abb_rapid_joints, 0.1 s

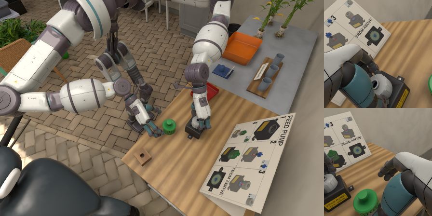R joints 27 77 -38 141 3 -66 140, 549 -302 944, 52 43 -74, 64 -77 0, 109, tips 22 -7 153, 29 122 154, 6 122 154. L joints 111 15 -106 96 54 -53 63, 709 -190 949, 0 2 -100, -83 55 1, 49, tips 23 -22 153, 30 -92 154, 6 -91 154. Torso joints 498. Base. Camera 820 -618 1674, -35 44 -82, 81 58 -3
T_ROB_R: MoveAbsJ [26.9,77.0,-38.3,140.6,2.8,-66.0,139.9], vmax, fine, tool0;
T_ROB_R: g_MoveTo 108.8;
T_ROB_R: Set_thumb [21.8,-6.9,152.8];
T_ROB_R: Set_index [29.5,122.1,154.4];
T_ROB_R: Set_middle [5.9,122.4,154.4];
T_ROB_L: MoveAbsJ [110.6,14.9,-106.4,95.8,54.2,-53.0,63.2], vmax, fine, tool0;
T_ROB_L: g_MoveTo 49.1;
T_ROB_L: Set_thumb [23.0,-21.9,153.1];
T_ROB_L: Set_index [30.1,-91.7,154.4];
T_ROB_L: Set_middle [5.6,-91.2,154.3];
Set_torso [498.3];
Set_base [0.0,0.0,0.0];

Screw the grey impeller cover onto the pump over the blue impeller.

T_ROB_R: MoveAbsJ [26.9,76.8,-38.4,140.5,2.7,-66.1,139.8], vmax, fine, tool0;
T_ROB_R: g_MoveTo 109.1;
T_ROB_R: Set_thumb [21.8,-7.2,152.8];
T_ROB_R: Set_index [29.5,122.2,154.3];
T_ROB_R: Set_middle [5.8,122.8,154.4];
T_ROB_L: MoveAbsJ [112.4,16.3,-108.9,93.1,67.1,-40.0,39.8], vmax, fine, tool0;
T_ROB_L: g_MoveTo 34.1;
T_ROB_L: Set_thumb [24.4,-56.3,144.3];
T_ROB_L: Set_index [29.2,-68.1,148.5];
T_ROB_L: Set_middle [6.3,-79.5,151.1];
Set_base [-0.1,0.0,0.0];
